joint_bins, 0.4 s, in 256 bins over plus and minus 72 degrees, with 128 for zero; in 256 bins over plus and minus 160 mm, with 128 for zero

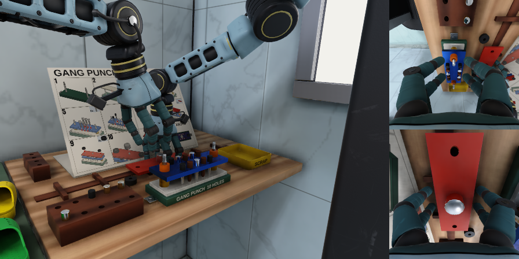R joints 42 8 -71 41 49 -62 -149, 489 -113 20, 0 0 -100, -100 -8 0, 78, tips 19 -47 131, 19 47 131, -19 47 131, -19 -46 131. L joints 39 29 -81 105 -134 66 78, 341 -8 141, 3 -31 -95, 100 9 0, 33, tips 19 25 131, 19 -25 131, -19 -25 131, -19 25 131. Torso joints 908. Base. Camera -121 232 295, 77 -58 -25, -59 -80 3

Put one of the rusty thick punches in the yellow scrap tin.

128 128 129 128 127 128 128 177 128 129 128 128 126 128 128 127 128 128 129 128 128 128 128 128 128 128 128 77 128 128 128 128 128 128 128 128 128 128 128 128 128 128 128 128
